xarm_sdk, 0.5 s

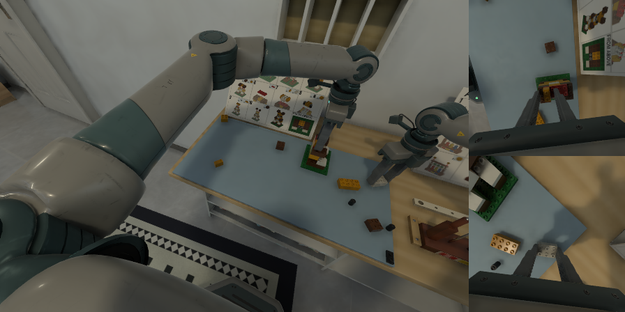R 675 -253 29, 0 1 -100, 54 -84 -1, 46. L 670 -28 118, 0 0 -100, 100 2 0, 36. Camera 126 33 576, 59 29 -75, 43 -90 0
right.set_servo_cartesian([675.0, -252.7, 29.1, -179.7, 0.0, 32.7])
right.set_gripper_position(308)
left.set_servo_cartesian([669.8, -28.4, 117.6, -180.0, -0.1, 91.1])
left.set_gripper_position(241)

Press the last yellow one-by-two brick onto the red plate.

right.set_servo_cartesian([678.5, -226.1, 54.7, -180.0, 0.1, 29.0])
right.set_gripper_position(240)
left.set_servo_cartesian([665.9, -19.9, 136.5, -179.8, -0.2, 94.5])
left.set_gripper_position(321)
